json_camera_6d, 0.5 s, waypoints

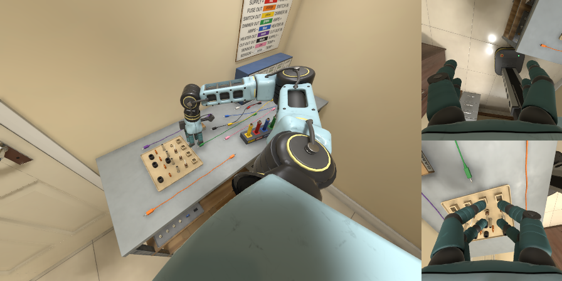R -77 2 635, -6 67 74, 38 70 -60, 18, tips 19 -17 131, 19 17 131, -19 17 131, -19 -17 131. L -433 249 171, 0 65 76, 62 -60 51, 112, tips 19 66 131, 19 -66 131, -19 -66 131, -19 66 131. Base. Head -52 50. Camera 620, 0 -65 -76
{"right": {"position": [-0.077, 0.002, 0.635], "rotation": [0.922, -0.248, 0.298, 0.383, 0.698, -0.605], "gripper": 0.018, "thumb": [0.019, -0.017, 0.131], "index": [0.019, 0.017, 0.131], "middle": [-0.019, 0.017, 0.131], "ring": [-0.019, -0.017, 0.131]}, "left": {"position": [-0.433, 0.249, 0.171], "rotation": [-0.784, -0.472, 0.403, 0.620, -0.596, 0.510], "gripper": 0.112, "thumb": [0.019, 0.066, 0.131], "index": [0.019, -0.066, 0.131], "middle": [-0.019, -0.066, 0.131], "ring": [-0.019, 0.066, 0.131]}, "base": [0.000, 0.000, 0.000], "head": [-0.901, 0.864]}

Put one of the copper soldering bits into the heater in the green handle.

{"right": {"position": [-0.230, 0.106, 0.641], "rotation": [0.733, -0.450, 0.510, 0.677, 0.562, -0.476], "gripper": 0.017, "thumb": [0.019, -0.017, 0.131], "index": [0.019, 0.017, 0.131], "middle": [-0.019, 0.017, 0.131], "ring": [-0.019, -0.017, 0.130]}, "left": {"position": [-0.433, 0.250, 0.171], "rotation": [-0.784, -0.471, 0.403, 0.620, -0.597, 0.509], "gripper": 0.112, "thumb": [0.019, 0.066, 0.131], "index": [0.019, -0.066, 0.131], "middle": [-0.019, -0.066, 0.131], "ring": [-0.019, 0.066, 0.131]}, "base": [0.000, 0.000, 0.000], "head": [-0.899, 0.865]}
